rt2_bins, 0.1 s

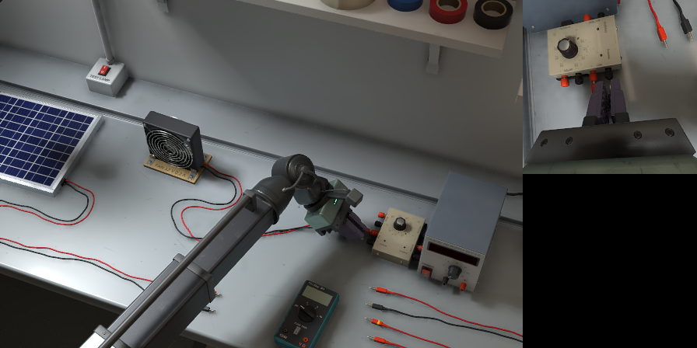R 736 -350 36, -5 -73 -68, -100 6 0, 7. Base. Camera -148 -539 1367, 57 25 -79, 35 -94 -4

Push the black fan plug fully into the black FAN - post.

0 128 127 128 128 128 128 254 128 128 128
